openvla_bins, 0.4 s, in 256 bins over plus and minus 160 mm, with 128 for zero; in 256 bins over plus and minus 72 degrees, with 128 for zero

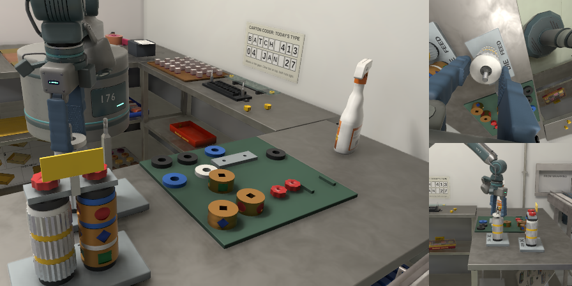R -268 -22 759, -6 86 50, 6 -50 87, 56. Camera 477, 7 -91 -41

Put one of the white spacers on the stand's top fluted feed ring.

128 135 131 128 128 128 186
